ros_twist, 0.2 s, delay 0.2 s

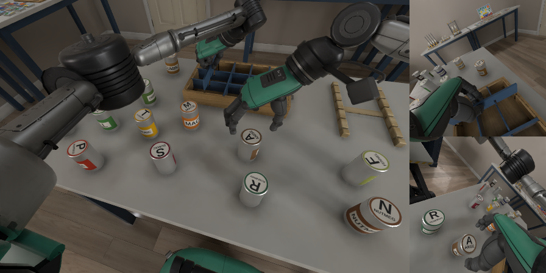R 429 11 934, 2 2 -100, -27 96 1, 74, tips 15 2 124, 24 91 125, 7 92 126, -10 40 66, -21 39 60. L 685 181 910, 26 4 -97, 0 -100 -5, 0, tips 15 -39 124, 24 -54 125, 6 -53 125, -10 -43 56, -22 -42 51. Base. Head 17 43. Camera 152 24 1244, 57 21 -79, 29 -96 -5

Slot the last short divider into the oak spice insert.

right_twist: {linear: {x: 0.000, y: 0.000, z: 0.000}, angular: {x: 0.00, y: 0.00, z: 0.00}}
right_gripper: {position: 0.074}
right_thumb: {thumb_x: 0.000, thumb_y: 0.000, thumb_z: 0.000}
right_index: {index_x: 0.000, index_y: 0.000, index_z: 0.000}
right_middle: {middle_x: 0.000, middle_y: 0.000, middle_z: 0.000}
right_ring: {ring_x: 0.000, ring_y: 0.000, ring_z: 0.000}
right_little: {little_x: 0.000, little_y: 0.000, little_z: 0.000}
left_twist: {linear: {x: 0.003, y: 0.001, z: -0.022}, angular: {x: 0.00, y: 0.00, z: 0.00}}
left_gripper: {position: 0.000}
left_thumb: {thumb_x: 0.000, thumb_y: 0.000, thumb_z: 0.000}
left_index: {index_x: 0.000, index_y: 0.000, index_z: 0.000}
left_middle: {middle_x: 0.000, middle_y: 0.000, middle_z: 0.000}
left_ring: {ring_x: 0.000, ring_y: 0.000, ring_z: 0.000}
left_little: {little_x: 0.000, little_y: 0.000, little_z: 0.000}
cmd_vel: {linear: {x: 0.000, y: 0.000}, angular: {z: 0.00}}
head: {pan: 0.00, tilt: 0.00}
